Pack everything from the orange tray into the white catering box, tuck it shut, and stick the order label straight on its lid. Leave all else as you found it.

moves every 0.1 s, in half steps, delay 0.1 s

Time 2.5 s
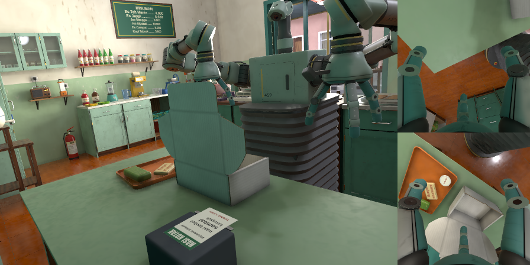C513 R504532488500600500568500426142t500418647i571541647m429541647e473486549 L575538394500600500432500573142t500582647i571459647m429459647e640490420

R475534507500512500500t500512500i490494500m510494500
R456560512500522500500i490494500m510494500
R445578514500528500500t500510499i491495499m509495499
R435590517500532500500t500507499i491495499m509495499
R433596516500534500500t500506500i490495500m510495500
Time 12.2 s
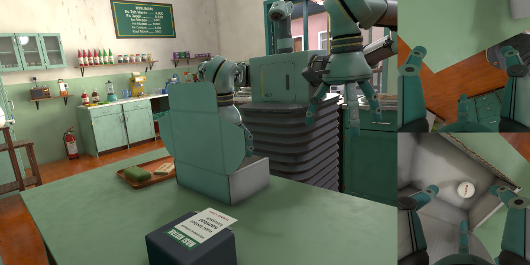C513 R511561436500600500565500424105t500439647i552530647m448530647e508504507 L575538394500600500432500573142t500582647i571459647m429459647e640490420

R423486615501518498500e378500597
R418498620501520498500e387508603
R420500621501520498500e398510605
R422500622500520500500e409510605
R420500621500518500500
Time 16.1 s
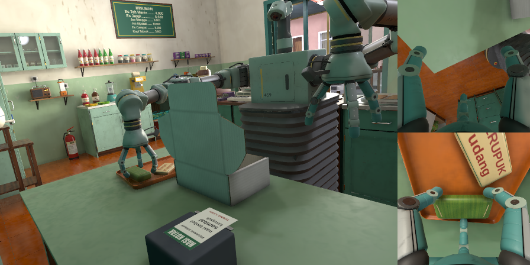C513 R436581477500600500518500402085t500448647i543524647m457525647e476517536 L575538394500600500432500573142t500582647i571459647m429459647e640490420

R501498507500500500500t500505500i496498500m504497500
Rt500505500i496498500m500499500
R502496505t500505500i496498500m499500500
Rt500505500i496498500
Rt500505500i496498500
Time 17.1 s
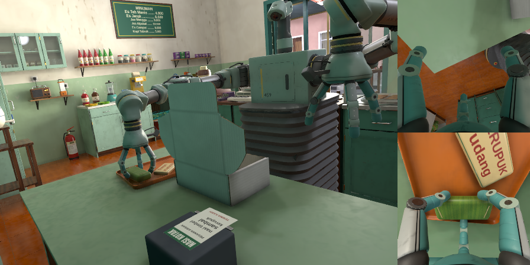C513 R436582477500600500518500402067t500462647i533518647m457525647e476517536 L575538394500600500432500573142t500582647i571459647m429459647e640490420

Rt500506499i495498499m506496500
Rt500508499i494497498m509495499
Ri493497498
R504494506m510494499
R502484505m509493499
R506460507500498500500m508493499
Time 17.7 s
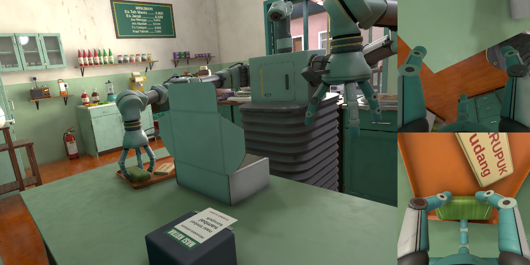C513 R436582477500600500519500402062t500466647i530516646m458525647e476517536 L574538394500600500432500573142t500582647i571459647m429459647e640490420

R513424510500494500500i495500499
R529408518500484500500
R547412528500470500500i495498499m508495499
R563434537500460500500
R572448540500454500500
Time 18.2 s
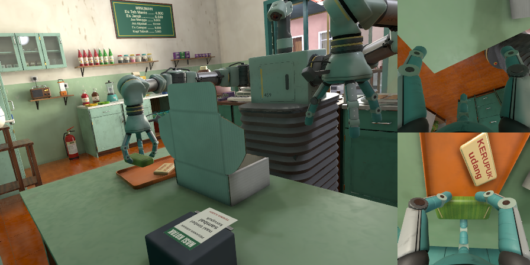C513 R440568479500600500529500404061t500466647i529516646m458524647e472509542 L575538394500600500432500573142t500582647i571459647m429459647e640490420

R575454539499452497500
R574456537499452497500
R576462531501452498500
R578468521500452500500
R582478510500450500500
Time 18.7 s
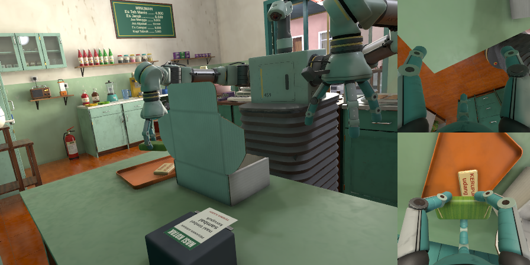C513 R455559486500600500559500419061t500466647i529515646m458524647e466503556 L574538394500600500432500573142t500582647i571459647m429459647e640490420

R583486497501452498500
R582492484501452498500
R579496472501452498500
R573498459500452500500
R567498447500452500500
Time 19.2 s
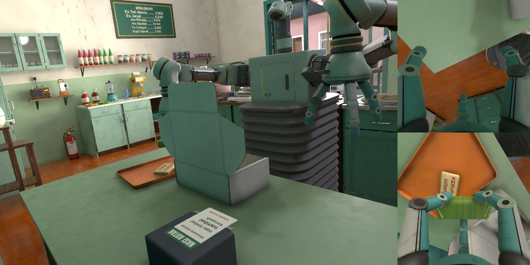C513 R472557484500600500583500444061t500466647i529515646m458524647e467500555 L574538394500600500432500573142t500582647i571459647m429459647e640490420

R560498438498452499500
R555498434498452499500
R554498431498452499500
R554500431500452500500
R555498430498452499500
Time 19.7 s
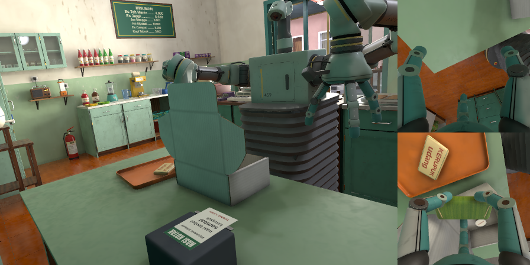C513 R484558470500600500597500476061t500466647i529515646m458524647e473499542 L575538394500600500432500573142t500582647i571459647m429459647e640490420

R554500431498452499500
R551498434497454501500
R546498441499458502500i495500499
R539498451499466502500
R530498465498476499500
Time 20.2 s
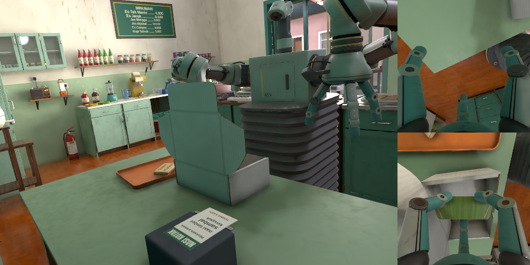C513 R495558456500600500600500508061t500466647i529515646m458524647e484498527 L575538394500600500432500573142t500582647i571459647m429459647e640490420

R519498480498484499500
hold
hold
hold
hold
hold
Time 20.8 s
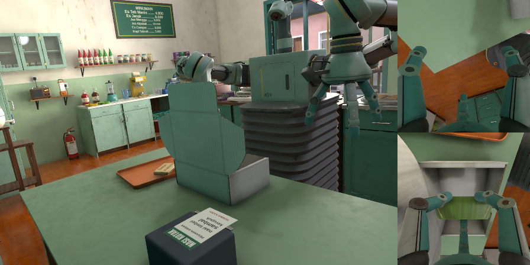C513 R498559452500600500598500518060t500466647i529515646m458524647e488498522 L574538394500600500432500573142t500582647i571459647m429459647e640490420

hold
R498496504
R497496503
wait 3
R498534504
R498572504
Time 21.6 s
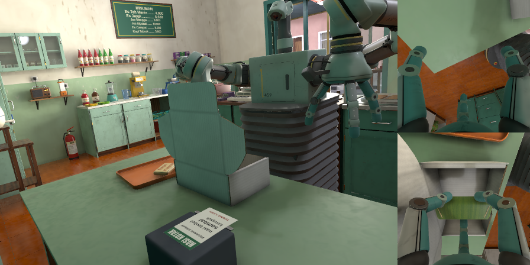C513 R497559452500600500598500518060t500466647i529515646m458524647e488498522 L575538394500600500432500573142t500582647i571459647m429459647e640490420

R498608504
R498614504
R500594504
R503564503
R503532503
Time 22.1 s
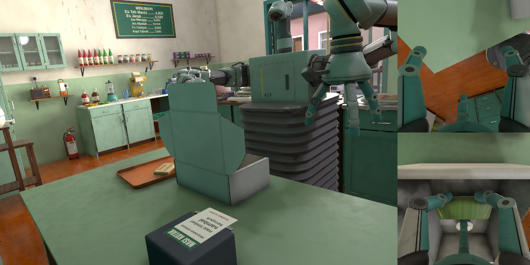C513 R497579452500600500598500518060t500466647i529515646m458524647e487510522 L574538394500600500432500573142t500582647i571459647m429459647e640490420

hold
hold
hold
R498496504500500500500t500503499i496501499m506496499 L493492501503496503500
R498494504t500501500i499500500m502499500 L485486500510492508500
Rt500499500i501500500m499500500 L470474499517486518500
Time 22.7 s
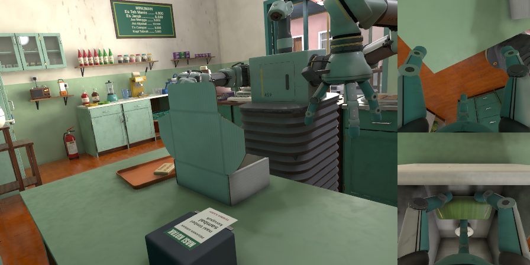C513 R497582452500600500598500518061t500466646i528515646m458525647e487513522 L574538394499600501431499573142t500582647i571459647m429459647e640490420

Rt500497500i502501500m498501500 L460466499524482525500
R501494503t500496500i503502500m498501500 L451460497529478529500
R501490503t500495500i504503500m497502500 L448460496531476530500
R501470503t500485500i513509501m490506500 L448458496531474530500
R500444504t500478500i520513501m484509500e503474499 L448458496531474530500
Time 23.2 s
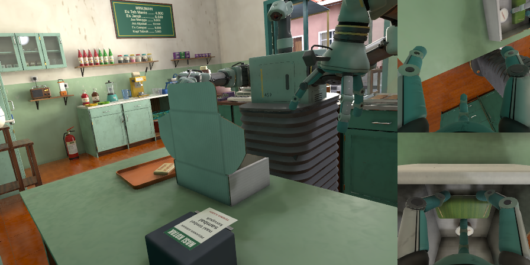C513 R497581452500600500598500518070t500461647i532517646m454526647e487513521 L565531393481597518424474560142t500582647i571459647m429459647e636491419

R500406504t500478500i521513501m484509500e504450500 L447458498532474533500
R499384508500498500500m491505500e506434502 L448460496532474533500
R484380528500492500500i507504499m499501499e491426522 L447460498532474533500
R465398555500486500500m503498499e470434548 L447460498531474530500
R441436586500478500500m505497500e444456579 L447460498531476530500
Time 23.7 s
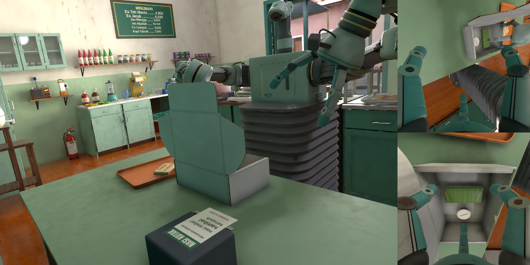C513 R496562453500600500598500520114t500437647i554531647m440535647e487502523 L553523392456583532424446536142t500582647i571459647m429459647e631494418

R426470608500474500500m505497500e431478595 L446460500531476530500
R418492620500470500500e427492609 L446460500530474532500
R418500622502468501500m502499500e435496612 L448462500530474532500
R418502622502468501500e442502610 L453464498529476529500
R415506617502468501500e452502608 L460468499526480526500
